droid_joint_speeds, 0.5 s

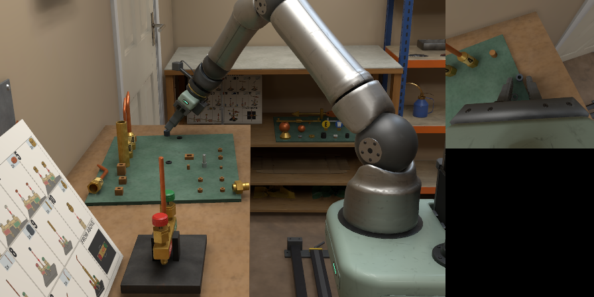R joints 44 43 -14 87 65 36 -88, 524 -503 45, 60 -15 -79, -24 -97 0, 29. Torso joints 477. Base. Camera 291 1065 549, 5 -94 -35, -100 -5 -2

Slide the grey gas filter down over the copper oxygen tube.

[0.00, 0.09, 0.03, -0.07, 0.02, -0.04, -0.01, 0.74, 0.000, 0.000, 0.000, 0.000]
